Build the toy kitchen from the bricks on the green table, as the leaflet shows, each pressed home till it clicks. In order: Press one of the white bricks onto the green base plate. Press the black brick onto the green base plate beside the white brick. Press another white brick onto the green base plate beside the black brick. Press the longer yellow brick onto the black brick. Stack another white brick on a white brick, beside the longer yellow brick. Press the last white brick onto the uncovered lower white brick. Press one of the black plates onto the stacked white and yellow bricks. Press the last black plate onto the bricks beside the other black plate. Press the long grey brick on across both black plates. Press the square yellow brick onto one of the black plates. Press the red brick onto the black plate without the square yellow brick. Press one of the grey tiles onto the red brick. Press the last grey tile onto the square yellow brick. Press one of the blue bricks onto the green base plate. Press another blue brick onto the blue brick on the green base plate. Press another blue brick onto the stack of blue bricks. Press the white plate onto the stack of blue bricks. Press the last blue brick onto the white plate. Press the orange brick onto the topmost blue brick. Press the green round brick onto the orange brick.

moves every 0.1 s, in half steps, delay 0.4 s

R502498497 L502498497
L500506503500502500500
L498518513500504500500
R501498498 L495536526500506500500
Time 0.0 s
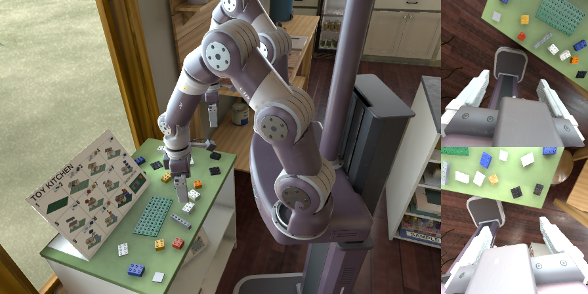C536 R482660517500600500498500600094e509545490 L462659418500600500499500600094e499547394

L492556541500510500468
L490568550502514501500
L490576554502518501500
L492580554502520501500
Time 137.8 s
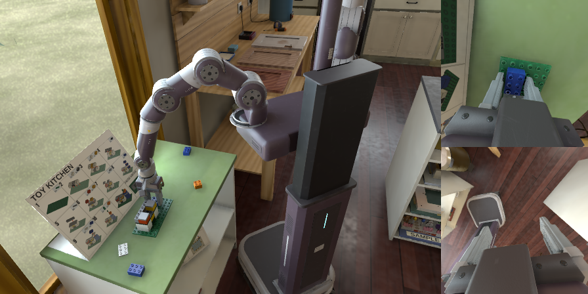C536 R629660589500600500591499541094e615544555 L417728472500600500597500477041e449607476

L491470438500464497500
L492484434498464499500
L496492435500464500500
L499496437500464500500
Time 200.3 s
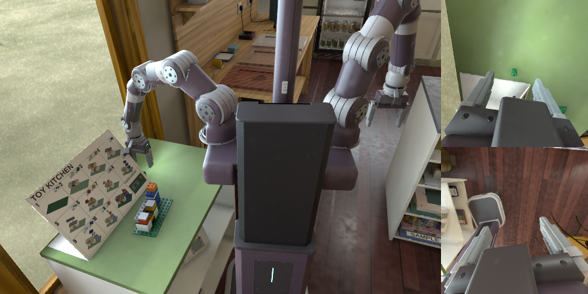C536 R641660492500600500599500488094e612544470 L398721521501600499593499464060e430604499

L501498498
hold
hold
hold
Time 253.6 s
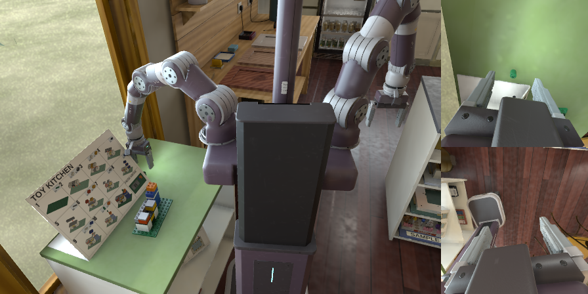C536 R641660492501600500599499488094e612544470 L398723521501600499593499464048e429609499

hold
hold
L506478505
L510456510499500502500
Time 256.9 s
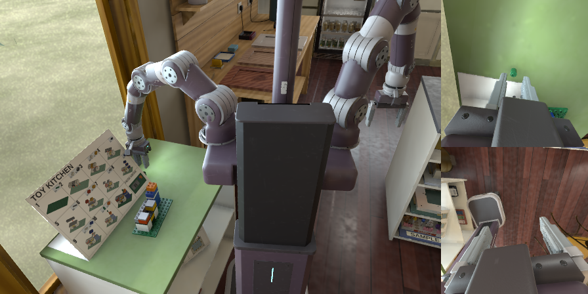C536 R641660492501600500599499488094e612544470 L399717521500600500594500465030e431601499

hold
hold
L501498498
hold
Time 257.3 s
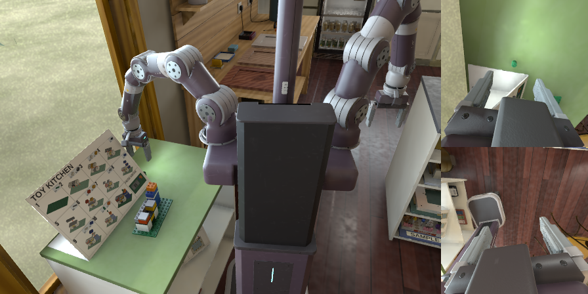C536 R641660492501600500599499488094e612544470 L397708519500600500593500464094e432594497

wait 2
L507512508
L511530516
L506554512
Re502500501 L499572502502500501460e494568505
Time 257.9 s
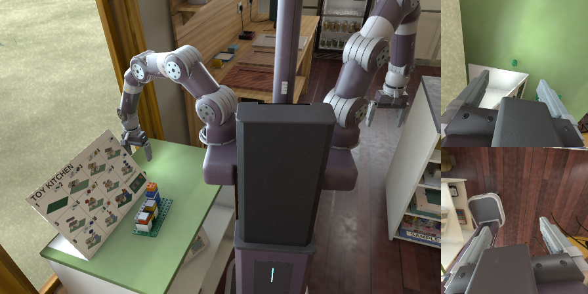C536 R641660492501600500599499488094e612544470 L397708519500600500593500464094e432594497

L493564490502500501460
L493544482502500501460
L495520486502500501476
hold
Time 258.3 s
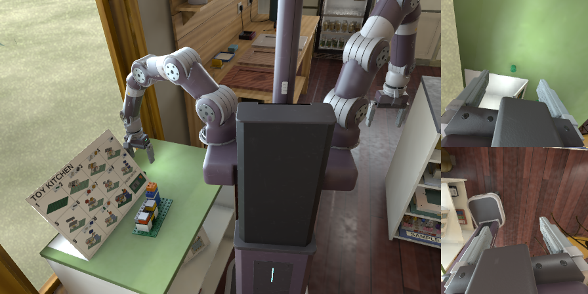C536 R641660492500600500599500488094e612544470 L399715522501600499593499464094e431600499

hold
hold
hold
hold
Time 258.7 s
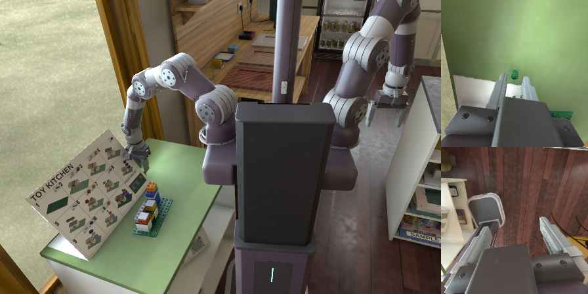C536 R641660492501600500599499488094e612544471 L397725519501600500593500464030e429610498

L506478505
L510454510499500502500
L510432510
L508424506498500499540
L498440493501500498540
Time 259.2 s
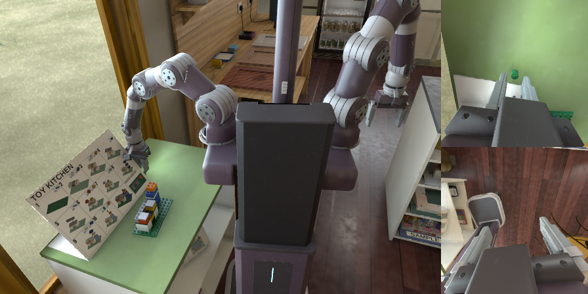C536 R641660492501600500599499488094e612544471 L397725519500600500593500464030e430608498

L489464484501500498540
L490484487500500500524
hold
hold
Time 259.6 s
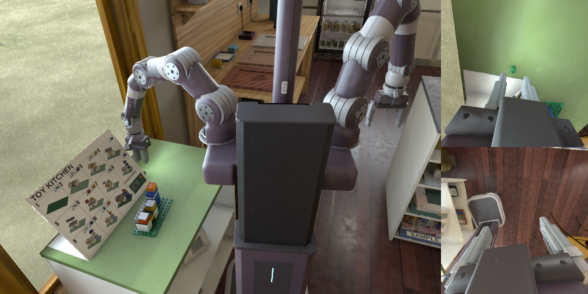C536 R641660492501600500599499488094e612544471 L399712522499600500593500464045e433598499

hold
hold
hold
L507510508
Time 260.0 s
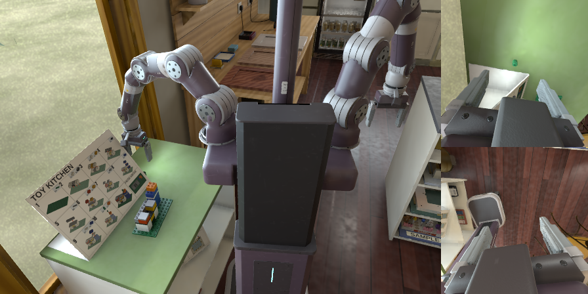C536 R641660492501600500599499488094e612544471 L397708519500600500593500464094e432594497

L511528516500500497500
L507554510
L500574500500500500460
L494566491502500501460
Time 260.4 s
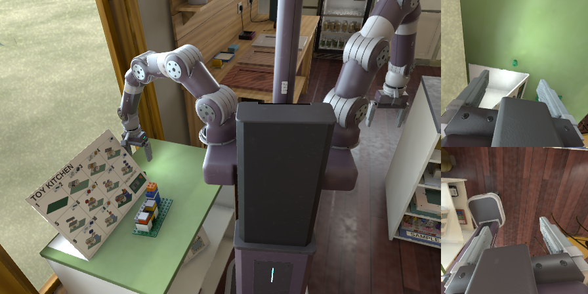C536 R641660492501600500599499488094e612544471 L398709520500600500593500464094e432595497

L492544484502500501460
L495520486502500501472
hold
hold
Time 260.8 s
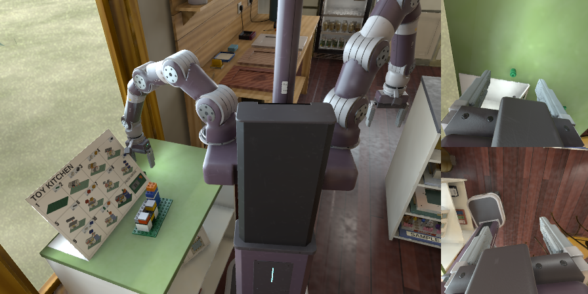C536 R641660492500600500599500488094e612544471 L398723521501600500593499464058e430607499

L501496498499500502500
hold
hold
hold
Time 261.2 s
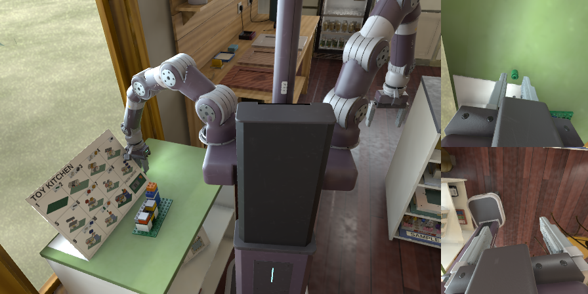C536 R641660492501600500599500488094e612544471 L397725519501600500593499464030e429610498

L508478503
L511454508
L508432509
L504424505500500500540
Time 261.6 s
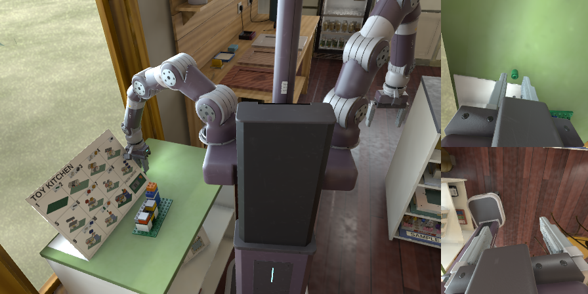C536 R641660492501600500599499488094e612544471 L397725519500600500593500464030e429610498

L496440495501500498540
L491466486500500497540
L493484490498500499528
hold
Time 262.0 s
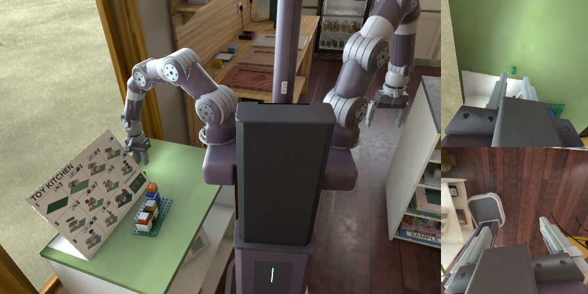C536 R641660492501600500599499488094e612544471 L399712521499600500593500464036e432598498

L501498498
hold
hold
hold
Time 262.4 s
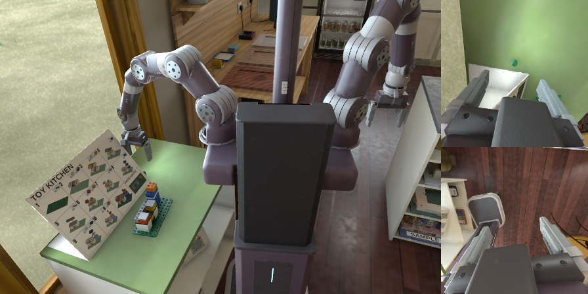C536 R641660492501600500599499488094e612544471 L397708520500600500593499464094e432594497

L504512508
L508528516
L504554511502500501500
L497572500502500501460
L496566489502500501460
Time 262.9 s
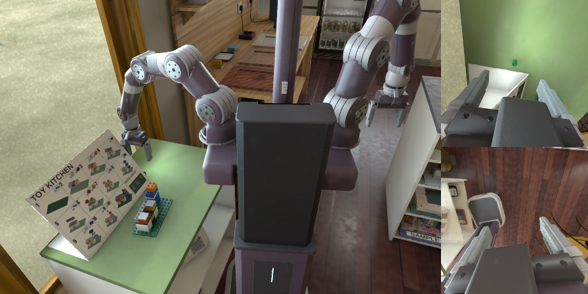C536 R641660492501600500599499488094e612544471 L397708519500600499593499464094e432594497

L495544484502500501460
L498520486502498501476
L502504494
L501498498500500500500
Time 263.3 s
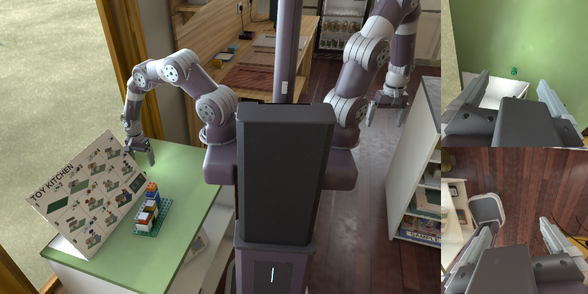C536 R641660492500600500599500488094e612544471 L398721521500600500593499464067e430607499

hold
hold
hold
L506476505
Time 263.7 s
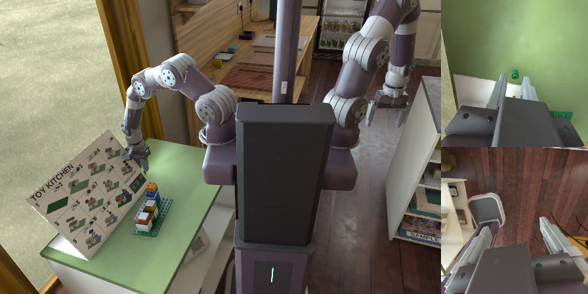C536 R641660492501600500599499488094e612544471 L397725519500600500594500465030e429609498

L510454510499500502500
L508432509
L505424504500500500540
L498440493501500498540
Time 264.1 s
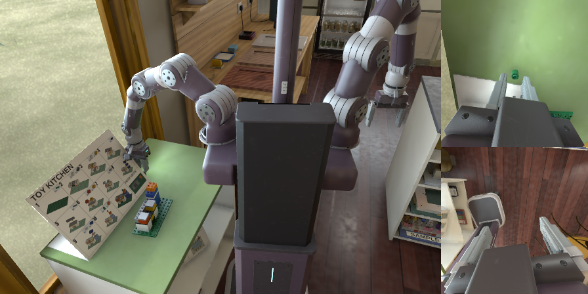C536 R641660492501600500599499488094e612544471 L397723520500600500594500465030e430608499

L494466485500500497540
L494484488500500497524
L496494495500500500500
hold
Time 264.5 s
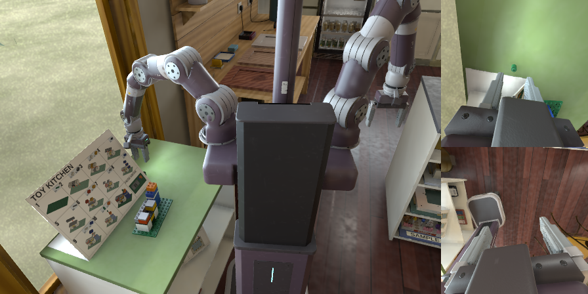C536 R641660492501600500599499488094e612544471 L398709521500600500594501465070e432596498

hold
hold
hold
L506512509
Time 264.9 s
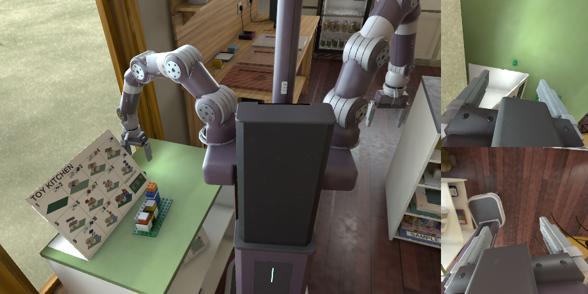C536 R641660492501600500599499488094e612544471 L397708519500600500593500465094e432594497

L511530516
L506554509
L498572499500502500460
L496564489500502500460
L495544484502500501460
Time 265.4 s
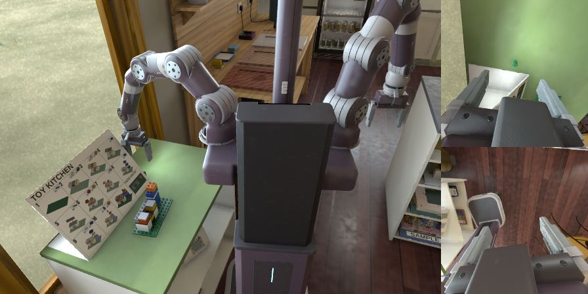C536 R641660492501600500599500488094e612544471 L398710521500600500594500465094e432597498

L497520488502500501472
L499504494
hold
hold
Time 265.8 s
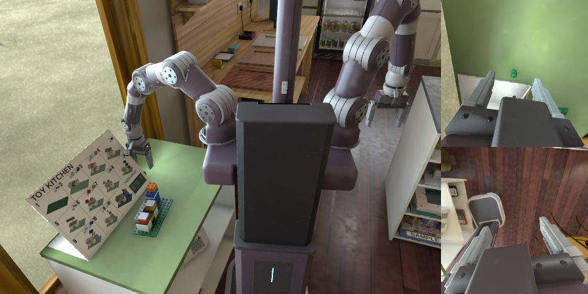C536 R641660492501600500599499488094e612544471 L398724520501600499593499464048e429609499

hold
hold
L508478503
L513456510
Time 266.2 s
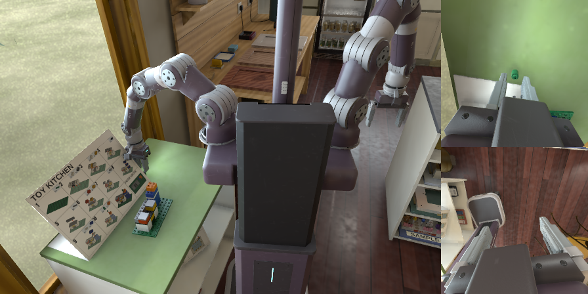C536 R641660492501600500599500488094e612544471 L397725519500600500593500464030e429609498

L513434510
L508422503500500500540
L496438495500500500540
L488464486498500499540
L488484489498500499525
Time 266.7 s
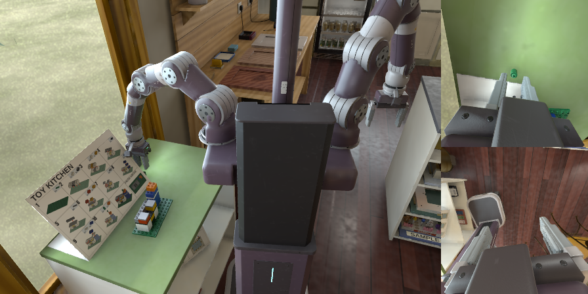C536 R641660492501600500599499488094e612544471 L399719521500600500593500464030e431601499

hold
hold
hold
hold
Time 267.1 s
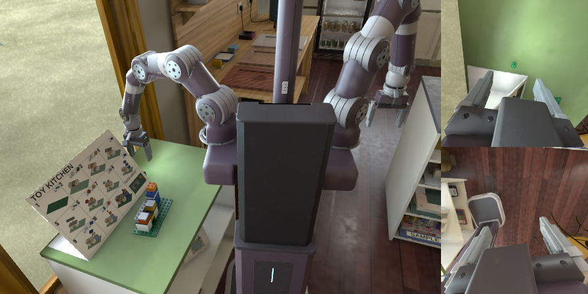C536 R641660492500600500599500488094e612544471 L398708520500600500593500464079e432594497

hold
L507512508
L512530514
L507554510503500500500
L499572502503500500460
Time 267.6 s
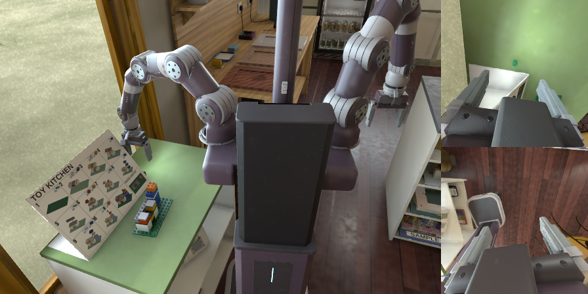C536 R641660492501600500599499488094e612544471 L397708520500600499593500464094e432594497

L493564490500500500460
L493544482500500500460
L497520488502500501476
L499504494
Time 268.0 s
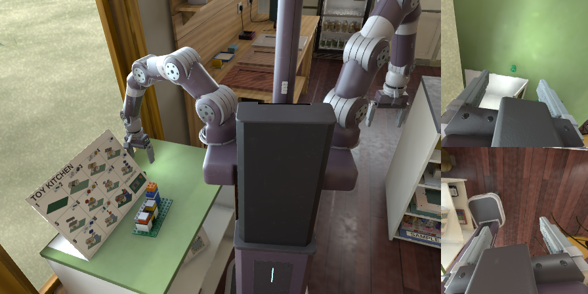C536 R641660492500600500599500488094e612544471 L399717522501600500593499464091e430604499

hold
hold
hold
hold
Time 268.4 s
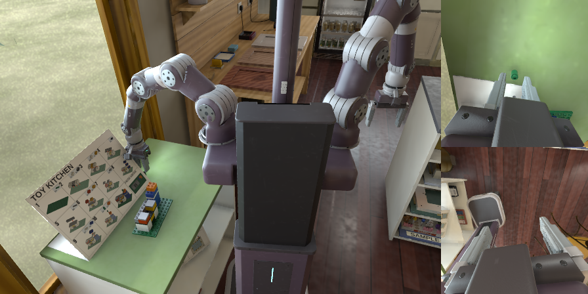C536 R641660492501600500599499488094e612544471 L397725520501600500593499464030e429609499

L504476505
L506452512499500502500
L504432511
L504422505500498500540
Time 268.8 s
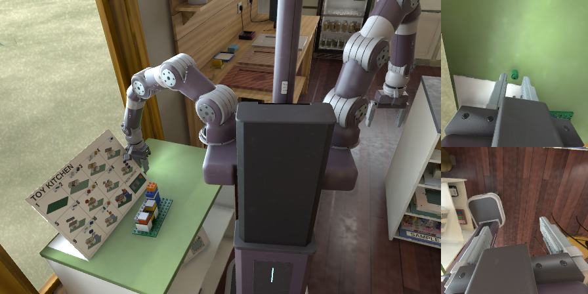C536 R641660492501600500599499488094e612544471 L397725520500600500593500464030e429609498

L500440493501500498540e511454488
L496466482501500498540e505476484
L495486486501500498534e500490490
L499496494e497500498
